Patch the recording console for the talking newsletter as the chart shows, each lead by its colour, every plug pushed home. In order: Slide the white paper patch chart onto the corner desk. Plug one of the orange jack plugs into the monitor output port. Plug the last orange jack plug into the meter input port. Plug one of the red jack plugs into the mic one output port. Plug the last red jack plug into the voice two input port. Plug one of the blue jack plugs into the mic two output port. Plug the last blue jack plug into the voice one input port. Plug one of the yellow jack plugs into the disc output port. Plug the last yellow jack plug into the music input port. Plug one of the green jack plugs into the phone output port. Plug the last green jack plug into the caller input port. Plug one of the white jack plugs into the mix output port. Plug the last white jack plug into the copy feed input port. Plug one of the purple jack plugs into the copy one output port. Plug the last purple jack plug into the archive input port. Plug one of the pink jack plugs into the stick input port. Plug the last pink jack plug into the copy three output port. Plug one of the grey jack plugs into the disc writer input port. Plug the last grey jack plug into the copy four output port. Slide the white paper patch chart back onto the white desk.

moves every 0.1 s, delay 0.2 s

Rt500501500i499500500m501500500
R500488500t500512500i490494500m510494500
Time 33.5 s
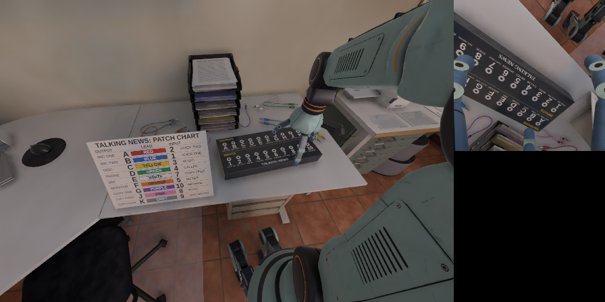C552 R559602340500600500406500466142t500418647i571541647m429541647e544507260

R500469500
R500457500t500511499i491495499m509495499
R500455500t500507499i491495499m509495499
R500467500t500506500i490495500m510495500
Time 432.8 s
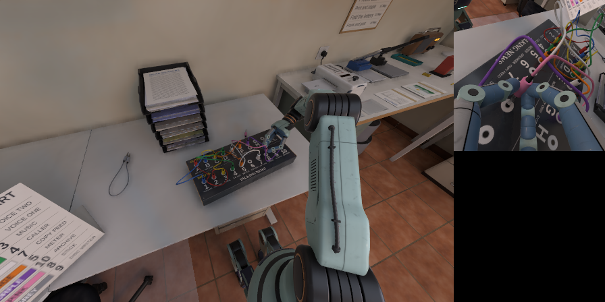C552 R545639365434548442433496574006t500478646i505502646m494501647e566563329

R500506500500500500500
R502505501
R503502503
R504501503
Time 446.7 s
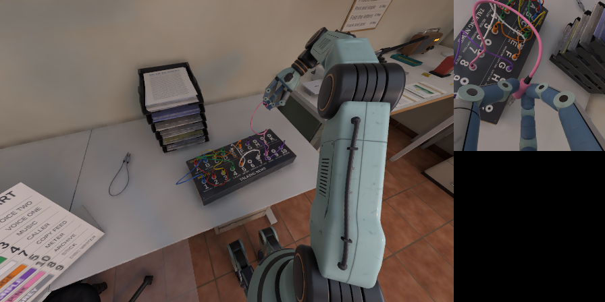C552 R544599391433571480463491592006t500477646i504501646m494501648e564545320

R504566501490511520500
R502564501494507513500
R500553501497504506500t500513495i481490487m522490485
R500540500t500510496i484492490m519491488
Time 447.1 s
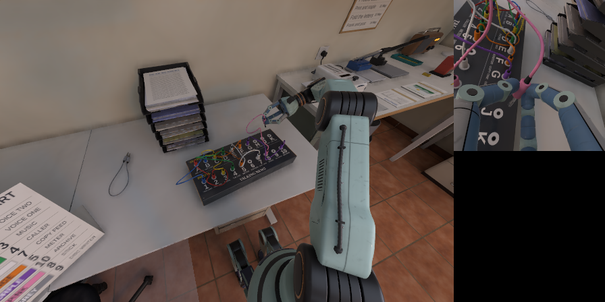C552 R546626393413545482479499598006t500477646i504501646m494501648e573564328

R500522499t500512495i482491488m521490486
Rt500511495i484492489m520491487
R500501500t500511496
R500500500
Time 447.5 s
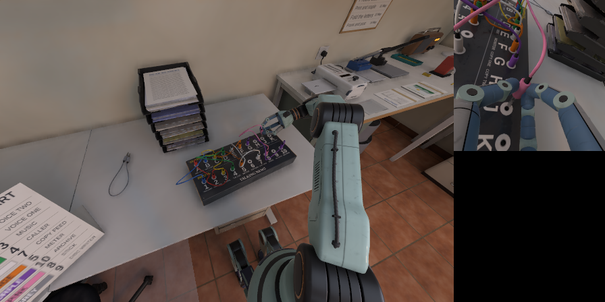C552 R546636393412544483481499598007t500477646i504501646m493501648e574570330

hold
hold
R501503501
R502505501499500500500t500512495i483491488m521490486
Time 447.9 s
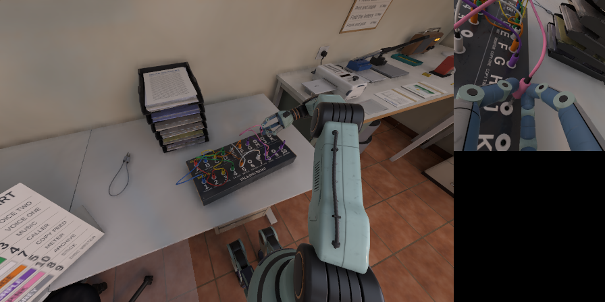C552 R546636393412544483481499598007t500477646i504501646m493501648e574570330

R501505501
R500504500
R500505500
R501506500
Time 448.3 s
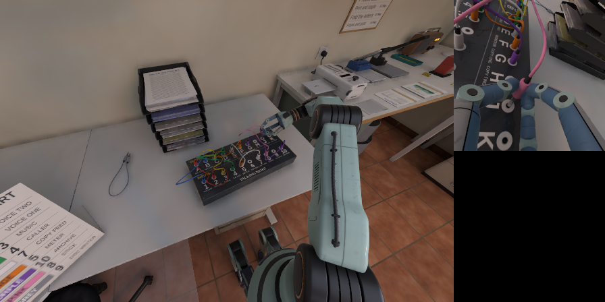C552 R546639393412544483481500598007t500477646i504501646m493501648e574572331

R503505500
R505503501
R506501501
R506501501
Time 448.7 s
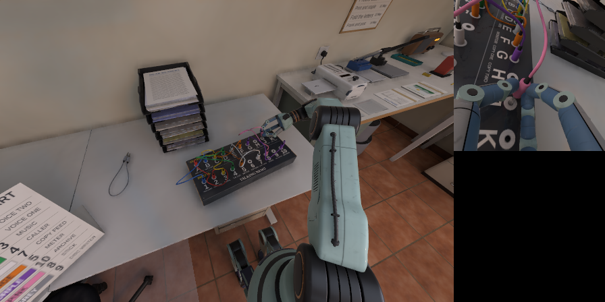C552 R547641393412544483481500598007t500477646i504501646m494501648e575574331

R504502501
R501504501m521491486
R500506500
R500507500t500513495i481491488
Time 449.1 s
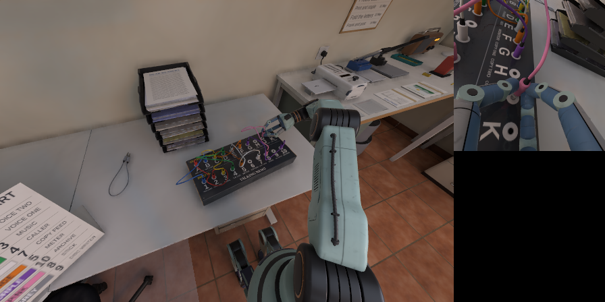C552 R549641394412544483481500598006t500477646i504501646m494500648e576575331

R500506500t500515494i479490485m523490484
Rt500517492i477489482m525488481
Rt500518491i474487480m527487479
hold
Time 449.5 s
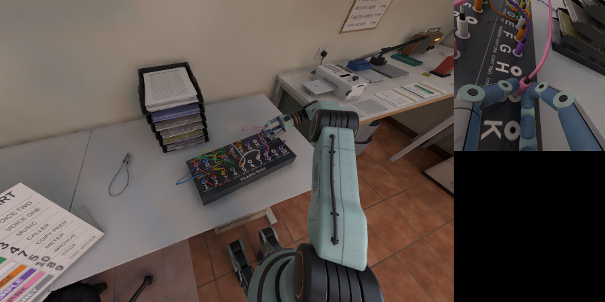C552 R549643393412544482481500598006t500478646i505501647m494500647e576577332

Ri475487480
Rt500513494i480490486m521490485
Rt500504499i493496496m508496496
Rt500499500i501500500m499500500
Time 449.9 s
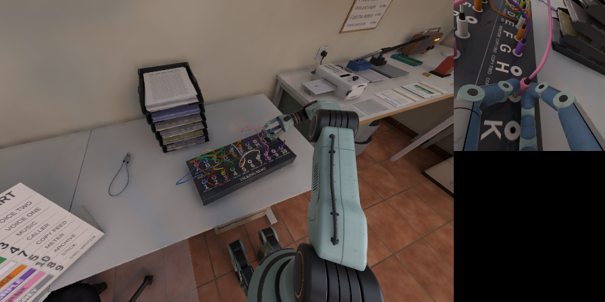C552 R549643393412544483481500598005t500478646i505501647m494501647e576577332

Rt500497500i503501500m497502500
Rt500495499i504502499m496502499
Rt500493500i513508499m488508499
Ri515510499m490508499
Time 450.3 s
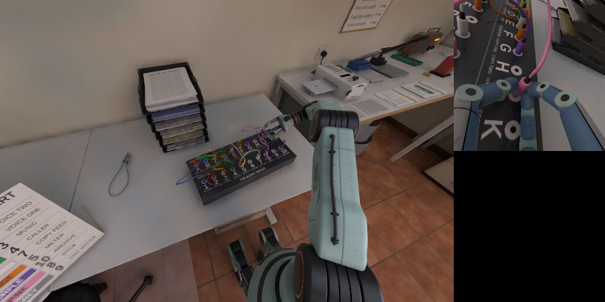C552 R549643393412544483481500598012t500475646i507502647m492502648e576577332

Rt500499501i510507500
Rt500505501i504503501
Rt500508501i499500501m497503501
Rt500508500m496503501
